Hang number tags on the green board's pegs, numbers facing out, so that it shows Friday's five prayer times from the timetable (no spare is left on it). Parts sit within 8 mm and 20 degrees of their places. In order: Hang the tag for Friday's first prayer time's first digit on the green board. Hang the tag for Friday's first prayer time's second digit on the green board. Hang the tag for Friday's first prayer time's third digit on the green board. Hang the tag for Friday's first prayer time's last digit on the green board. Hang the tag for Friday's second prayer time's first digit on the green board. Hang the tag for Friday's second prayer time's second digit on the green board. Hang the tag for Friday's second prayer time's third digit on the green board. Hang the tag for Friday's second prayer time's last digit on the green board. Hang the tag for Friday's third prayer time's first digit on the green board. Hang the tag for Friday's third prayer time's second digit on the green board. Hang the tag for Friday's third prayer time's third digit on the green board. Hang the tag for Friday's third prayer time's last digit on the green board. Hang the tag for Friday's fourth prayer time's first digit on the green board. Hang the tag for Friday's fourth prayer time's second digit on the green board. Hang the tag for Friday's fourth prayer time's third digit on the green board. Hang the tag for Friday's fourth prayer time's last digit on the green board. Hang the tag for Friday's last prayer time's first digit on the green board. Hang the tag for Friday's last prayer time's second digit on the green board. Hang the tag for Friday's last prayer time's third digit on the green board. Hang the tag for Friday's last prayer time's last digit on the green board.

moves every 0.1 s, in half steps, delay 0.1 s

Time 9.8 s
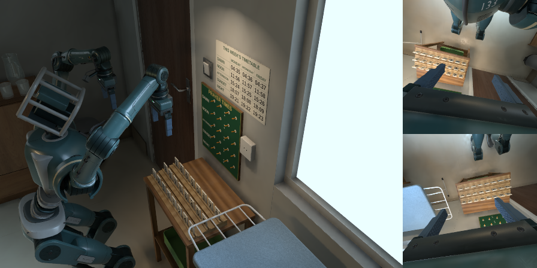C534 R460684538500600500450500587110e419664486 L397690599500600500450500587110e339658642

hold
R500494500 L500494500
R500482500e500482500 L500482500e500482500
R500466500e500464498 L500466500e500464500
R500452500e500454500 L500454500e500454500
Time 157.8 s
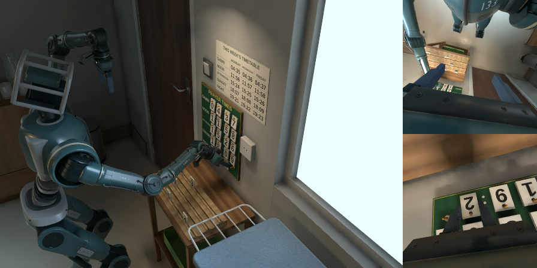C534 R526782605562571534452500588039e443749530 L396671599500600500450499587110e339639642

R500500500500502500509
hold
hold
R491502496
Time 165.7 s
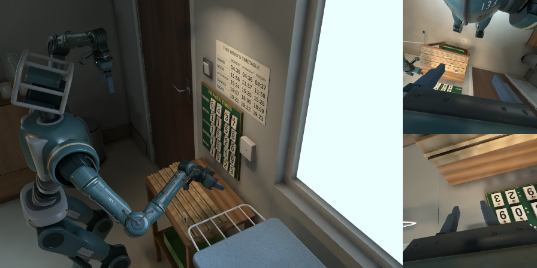C534 R516772554563571533453500588048e436752479 L396671599500600500450500587110e339639642

hold
hold
hold
hold
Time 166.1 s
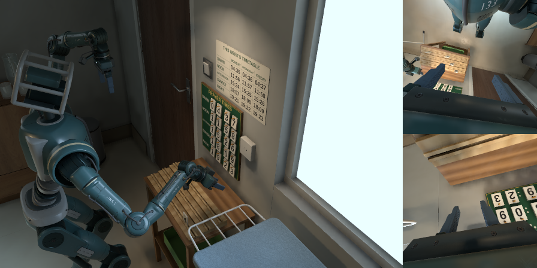C534 R516772554563571533453500588048e436752479 L396671599500600500450500587110e339639642

done
